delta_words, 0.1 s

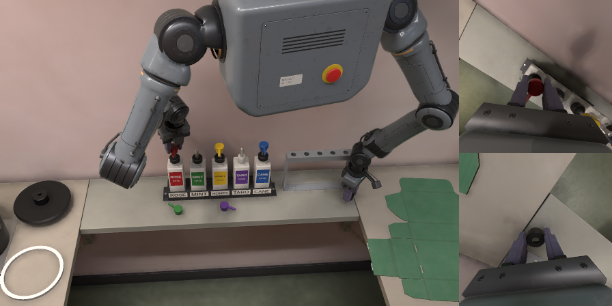R 457 1307 1117, 0 100 0, -66 0 -75, 36. L -184 1093 1144, -11 97 21, 88 0 48, 31. Base. Camera 1336, 1 70 71, 100 -1 0

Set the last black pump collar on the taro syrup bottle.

R right 2 up 26 near 7 tipaway 0 close 10 L right 1 down 5 tipaway 0 open 15 B500500500
